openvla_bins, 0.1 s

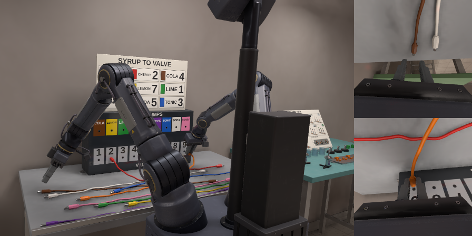R 63 179 1566, -32 76 57, -86 3 -51, 14. L -498 228 1135, -55 84 -4, 31 15 -94, 29. Base. Camera 475, 5 -99 -14

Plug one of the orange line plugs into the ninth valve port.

127 127 129 128 128 128 1 128 128 128 128 128 128 67 128 128 128
